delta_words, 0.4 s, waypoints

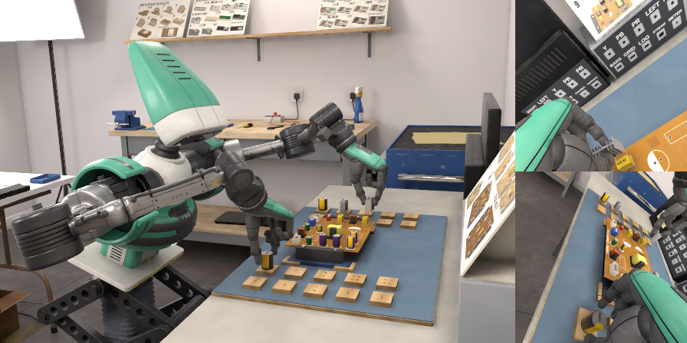R 5 382 1030, 1 100 2, 60 -3 80, 23, tips 15 20 125, 15 73 125, 7 43 74, -10 40 66, -22 39 59. L 256 331 1229, 3 100 -1, -94 3 35, 3, tips 15 -33 124, 17 -57 126, 7 -44 64, -10 -42 57, -22 -41 51. Base. Camera 1282, -1 20 98, 100 3 0

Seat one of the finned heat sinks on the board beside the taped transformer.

R right 0 tipaway 0 open 1t500500500i500500500m500500500r500500500l500500500 L left 39 down 16 near 73 tipaway 0 close 3t501489497i501511496m500499499r500499499l500500500 B500500500
